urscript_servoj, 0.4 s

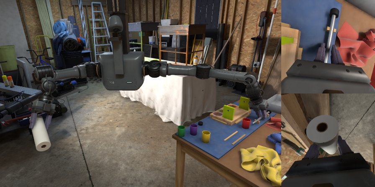R joints 89 50 -72 97 -84 -26 75, 629 -301 168, 58 -6 -81, -67 54 -52, 59. L joints 52 87 -55 31 -67 -19 -13, 206 954 33, -11 46 -88, 70 67 26, 23. Torso joints 236. Base. Camera 1337 305 613, -93 -12 -35, -11 99 -4
servoj([1.5483, 0.8761, -1.2492, 1.6997, -1.4673, -0.4608, 1.3134]) # right
rq_move(95) # right
servoj([0.9099, 1.5141, -0.9606, 0.5417, -1.1702, -0.3328, -0.2193]) # left
rq_move(193) # left
set_torso([0.236])
set_base([0.000, 0.000, 0.0000])

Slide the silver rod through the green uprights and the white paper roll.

servoj([1.5836, 0.8783, -1.2770, 1.7003, -1.4637, -0.4412, 1.3213]) # right
rq_move(122) # right
servoj([0.9289, 1.5176, -0.9505, 0.5434, -1.1840, -0.3537, -0.2294]) # left
rq_move(254) # left
set_base([0.000, 0.000, 0.0001])
